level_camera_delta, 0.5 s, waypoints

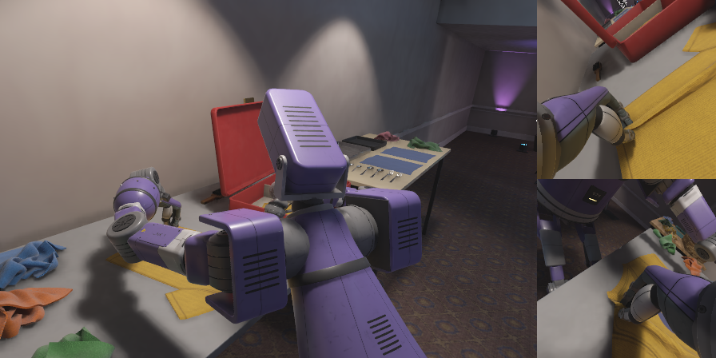R 46 588 1000, 1 100 3, -44 3 -90, 4, tips 15 36 125, 21 55 126, 4 56 125, -12 53 122. L -281 587 1164, -1 100 -2, -44 -3 -90, 7, tips 15 -36 125, 21 -58 126, 4 -57 125, -12 -54 122. Base. Camera 604, 3 31 95, 100 -9 0

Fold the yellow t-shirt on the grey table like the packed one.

R501503501500500500497t501510498i500493499m500492500r500495500 L499503499499500500493t500491500i500511499m500509500r500506500 B500500500
